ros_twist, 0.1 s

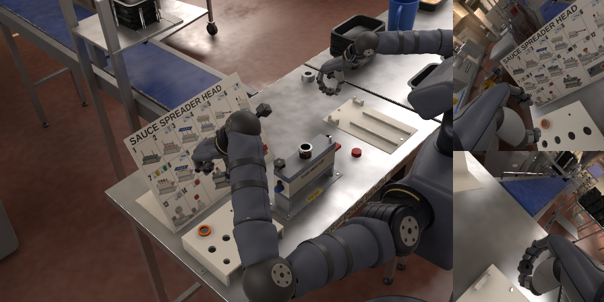R 558 -295 96, 0 0 -100, 99 14 0, 26, tips 15 27 124, 23 67 125, 7 68 125, -10 41 58, -21 39 52. L 462 339 248, 0 0 -100, -100 -8 0, 44, tips 15 -17 124, 24 -76 125, 6 -76 125, -10 -40 66, -22 -39 59. Base. Camera -195 908 1070, 55 -51 -66, -73 -68 -9

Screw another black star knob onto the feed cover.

right_twist: {linear: {x: -0.126, y: 0.189, z: 0.095}, angular: {x: -0.02, y: -0.02, z: 0.66}}
right_gripper: {position: 0.011}
right_thumb: {thumb_x: 0.000, thumb_y: 0.000, thumb_z: 0.000}
right_index: {index_x: 0.000, index_y: 0.000, index_z: 0.000}
right_middle: {middle_x: 0.000, middle_y: 0.000, middle_z: 0.000}
right_ring: {ring_x: -0.009, ring_y: 0.007, ring_z: -0.007}
right_little: {little_x: -0.005, little_y: 0.011, little_z: -0.011}
left_twist: {linear: {x: 0.000, y: 0.000, z: 0.000}, angular: {x: 0.00, y: 0.00, z: 0.00}}
left_gripper: {position: 0.045}
left_thumb: {thumb_x: 0.000, thumb_y: 0.000, thumb_z: 0.000}
left_index: {index_x: 0.000, index_y: 0.000, index_z: 0.000}
left_middle: {middle_x: 0.000, middle_y: 0.000, middle_z: 0.000}
left_ring: {ring_x: 0.000, ring_y: 0.000, ring_z: 0.000}
left_little: {little_x: 0.000, little_y: 0.000, little_z: 0.000}
cmd_vel: {linear: {x: 0.000, y: 0.000}, angular: {z: 0.00}}
